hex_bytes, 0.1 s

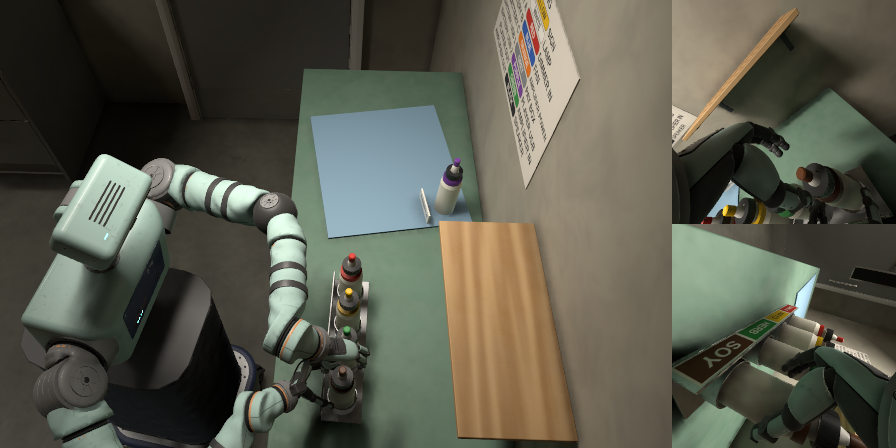R -5 1193 366, 84 53 -7, 8 0 100, 72, tips 13 -3 105, 18 82 106, 3 82 105. L 18 1058 364, 0 100 0, -97 0 -22, 55, tips 12 -5 105, 20 -73 105, 5 -73 105. Base. Camera 1306, 0 83 55, 100 0 0

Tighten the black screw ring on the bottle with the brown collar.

8147FF8568008008001A38008008008008008008008008008008008008008008004FF800800800800800800800800800800800800
